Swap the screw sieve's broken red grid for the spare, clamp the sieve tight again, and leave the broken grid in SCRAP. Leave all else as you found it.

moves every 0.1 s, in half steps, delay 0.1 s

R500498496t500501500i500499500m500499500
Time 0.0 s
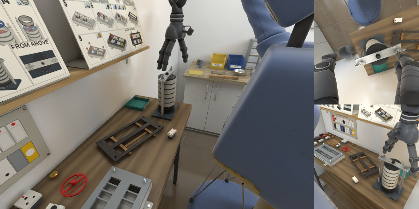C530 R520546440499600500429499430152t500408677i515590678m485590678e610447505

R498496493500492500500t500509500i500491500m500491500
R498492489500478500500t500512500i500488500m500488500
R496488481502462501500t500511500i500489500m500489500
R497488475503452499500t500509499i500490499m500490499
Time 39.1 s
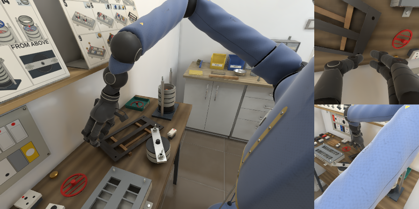C530 R440598359461592492464477410016t500480677i515518678m485519678e531484449

R469502398498476506500e459518445
R471502397498476506500e462518444
R473502404498478506500e465518448
R480510426499484504500e470522461
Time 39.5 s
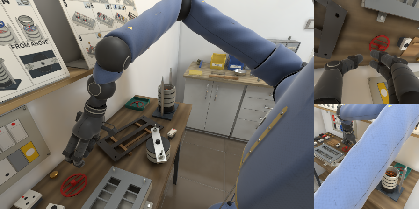C530 R433599337461591485480476405016t500480677i515518678m485519678e522486436

R486518452499490504500e476524478
R496514477e487518495
R498504493497498501500e497510503
Re500504506
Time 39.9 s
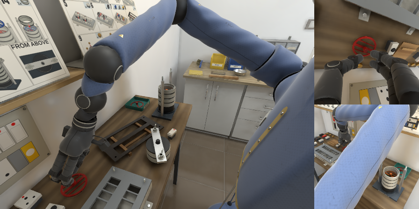C530 R430602326461590481488475404016t500480677i515518678m485519678e517490429

hold
hold
hold
R502498501
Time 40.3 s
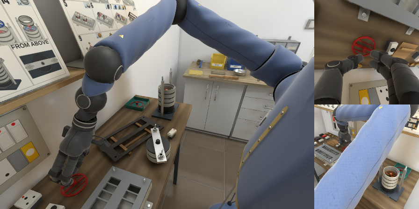C530 R430602326461590480489474404016t500480677i515518678m485519678e517490430

hold
hold
hold
R499510497
R495524496
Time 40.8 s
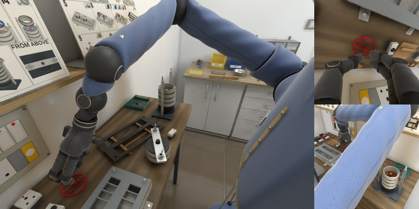C530 R430602326461590480489474404016t500480677i515518678m485519678e517490430

R495528496
R499522497t500505500i500497501m500497501
R503514499i500496501m500496501
R503508499m500496500
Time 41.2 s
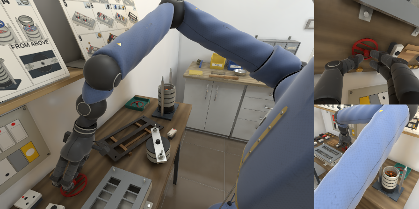C530 R429607326461590480489474404014t500482677i515518678m485518678e515493429

R501504498t500503499i500497499
R501502498t500501500m500498500
R501502498m500495500
Rt500499500i500499500
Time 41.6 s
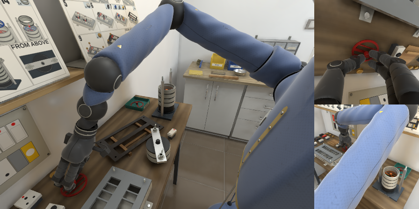C530 R429608326461590481489474404007t500485676i515515678m485515678e515494430

Rm500494500
Rt500499500i500499500m500499500
Rt500503500i500497499m500498499
Rt500505499i500495498m500498498
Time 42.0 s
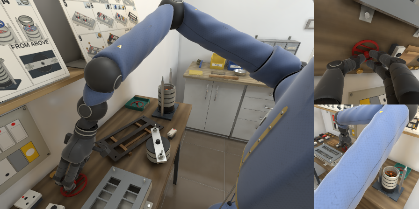C530 R429608326461590481489474404005t500485676i515516678m485510678e515494430

hold
R501498498i500494498m500498499
R501496498
R501490498
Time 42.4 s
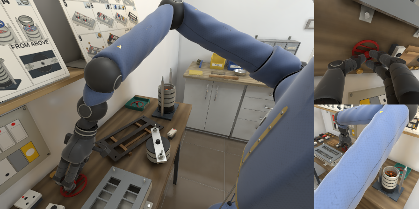C530 R429608326461590480489474404002t500487676i515515678m485507677e515494430

R501484498
R501476498
R503472499
R503474499e509484499
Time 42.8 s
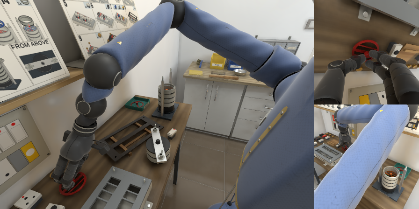C530 R429605326460590480489474404001t500487676i515515678m485507676e516493430

R501478498
R501486498
hold
hold
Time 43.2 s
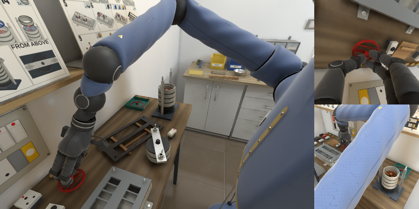C530 R429602326461590480489474404001t500487676i515515678m485507676e517490429

R511478515504492501500
R524458533505484504500
R540448558506480502500
R554454577504478500500e561468581
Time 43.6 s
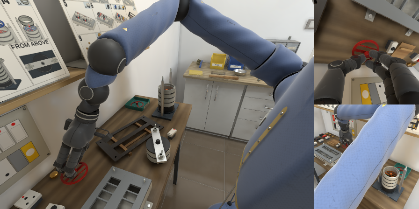C530 R432596330460590480496476403001t500487676i515515678m485507676e520487433

R558456587504480500500e569468587
R560458590504480500500e573474588
R560458590504480500500e576478587
R558460589503480497500e579480584
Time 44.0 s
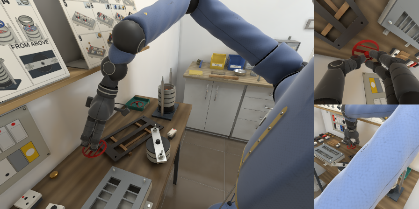C530 R444587348463590477511480403001t500487676i515515678m485507676e535480450

R557460591503482497500e582482581
R556460588503482497500e584486576
R556458588504480500500e588488573
R558460589504480500500e591492570
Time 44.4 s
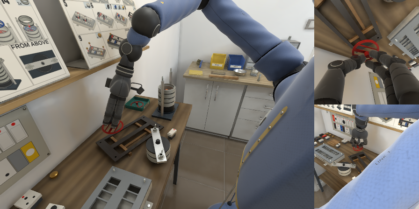C530 R456579368467591474524482405001t500487676i515515678m485507676e552475467

R557460591504482500500e594492567
R555462590504482500500e594496562
R553460589504482500500e594496556
R553458591504480500500e596498552
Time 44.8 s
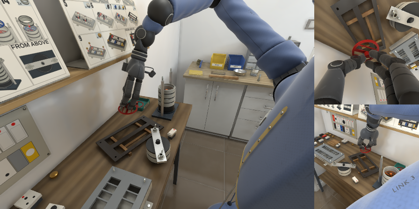C530 R468571387469591472537485408001t500487676i515515678m485507676e572473481

R548458592504480501500e595500548
R547460593504480501500e593502542
R547462593504480500500e589504537
R547464595503480499500e585506531
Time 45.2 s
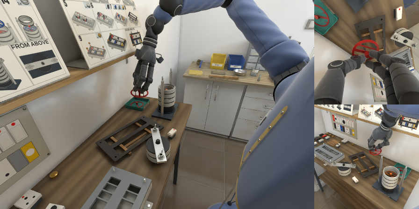C530 R479563407471591470550487414001t500487676i515515678m485507676e593473491

R546470597501478496500e579508529
R550478597501476496500e572510524
R560490590498472493500e565512521
R572504575495470490500e555514519
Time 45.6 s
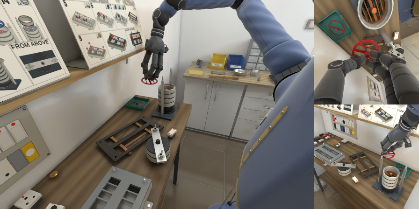C530 R490558427478591466564487424001t500487676i515515678m485507676e611474498

R581518546492468486500e545516517
R583530517491468486500e532520517
R563540497492476488500e516520515
R535538492496488494500
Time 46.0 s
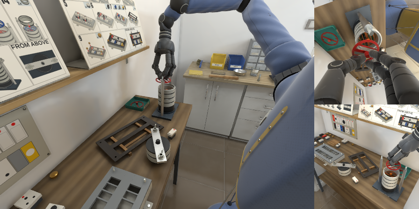C530 R507563435493590457577477441001t500487676i515515678m485507676e621478501

R516526493500494496500
hold
hold
hold
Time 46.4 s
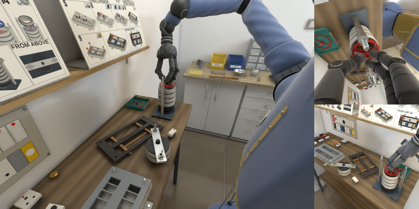C530 R510567435497590456579475444001t500487676i515515678m485507676e622480503

hold
hold
R500498496
R498496495
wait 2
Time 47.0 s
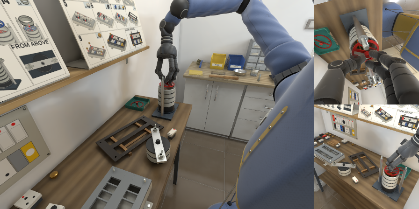C530 R510567434497590456579475444001t500487676i515515678m485507676e621480503

hold
R501508496
R501516498
R501518498
R501514498
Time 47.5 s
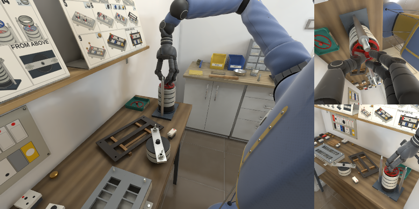C530 R509569434497590456579475444001t500487676i515515678m485507676e621481503

R501512496
R501510496t500502499i500495498
Rt500501500i500498500
R501498498t500499500i500501500m500501500
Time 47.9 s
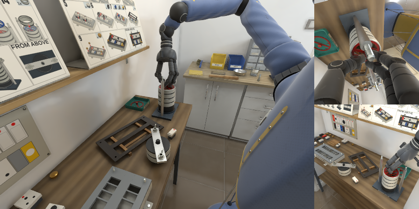C530 R510572434497590456579475444001t500487676i515515678m485507676e620482504

R501492498t500498500i500502500m500503500
R499492497t500497500i500503500m500504500
R500490496t500496500i500504500m500505500
R501486496t500495500i500504500m500508501
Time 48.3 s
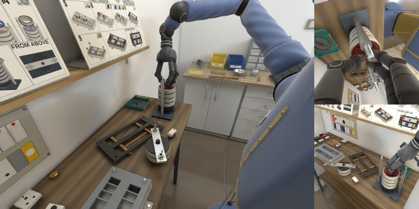C530 R509572435497590456579475444006t500485676i515517678m485509676e620482504

R501480498i500501499m500508501
R501476498
R500476496501500498500i500499500m500504501
R500480496t500499500e503486493
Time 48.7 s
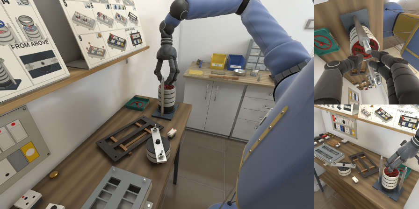C530 R510568435497590456579475444016t500480676i515520678m485517677e621481503

hold
R501494498
hold
hold
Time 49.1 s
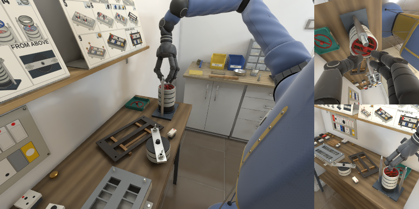C530 R509566434498590456579475444017t500479676i515519678m485519678e621479502

R520496476503496503500t500496500i500504500m500505500
R541494454508492507500t500487500i500513500m500513500
R562494434511488511500t500479500i500521500m500521500
R570498424513486511500t500474500i500526500m500526500e540490496
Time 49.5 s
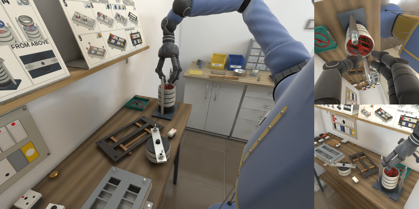C530 R513566430497591458581478446025t500475676i515523678m485523678e624479502

R569504415513484511500t500473500i500528500m500528500e531484491
R563510411515482512500t500476500i500525500m500525500e511480487
R539518404515478510500m500517500e475468477
R515522401515474506500i500509499e435456464
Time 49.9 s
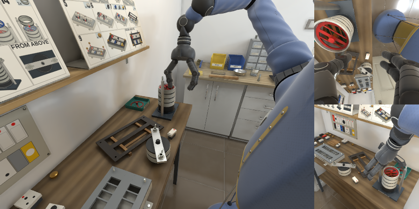C530 R527567414492594467588491453087t500444677i515554679m485554678e629475500

R483524399516472504500e396446447
R460522403514470503500e376448433
R448522407514472501500e370452426
R446522413513474501500e375460419
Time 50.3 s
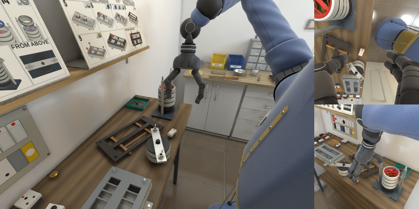C530 R525572394494597478596499471103t500437677i515562678m485562678e608462488

R444520412512474502500e379466412
R443522409514472503500e381470402
R441524409514472501500e383474392
R441526409514472501500e388480386
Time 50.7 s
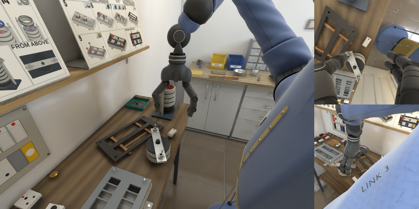C530 R513577376497599487600502490103t500437677i515563678m485562678e582454468

R446530413513472501500e398486387
R451536417513474499500e404494388
R466542439511482500500e425508417
R481546465506490500500e445518453
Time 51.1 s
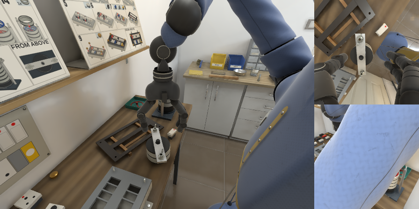C530 R502584358500600497599500511103t500437677i515563678m485562678e559450442

R494530489e473514487
R499510497499498502500
hold
hold
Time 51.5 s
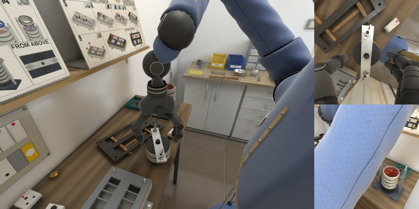C530 R499590354500600500599500516103t500437677i515563678m485562678e552452435

R501520498
R503542499t500505500i500495500m500497500
R503560499500498500500m500496500
R501562498t500509500i500491500m500492500e462532498
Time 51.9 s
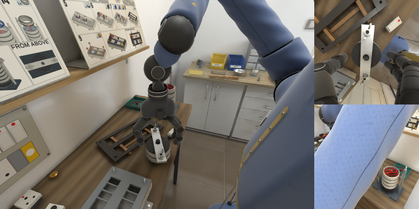C530 R499595354500600500599500516102t500437677i515562678m485562678e549454436

R501554496t500510500i500488500m500489500e467528496
R501540496t500508500i500488500m500489500e475524499
R503524497t500495500i500500501m500501500e484518502
R503514499t500499500i500499500m500501500e490510503
